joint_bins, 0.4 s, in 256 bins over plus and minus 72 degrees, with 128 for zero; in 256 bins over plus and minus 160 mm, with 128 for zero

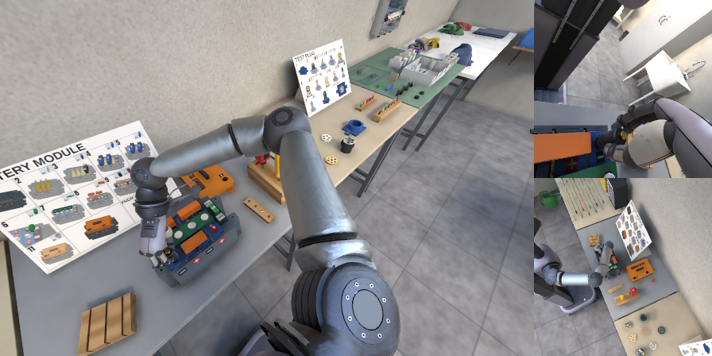R joints 109 41 60 99 -38 -68 -91, 410 -53 145, 0 0 -100, -64 77 1, 16, tips 12 24 105, 20 53 105, 5 52 105, -8 36 47. Torso joints 823. Base. Head -48 49. Camera 103 -60 643, 44 -49 -75, -75 -66 0

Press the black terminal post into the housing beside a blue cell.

127 128 127 128 127 129 127 2 128 128 128 128 128 128 128 128 128 128 128 128 128 128 128 128 128 128
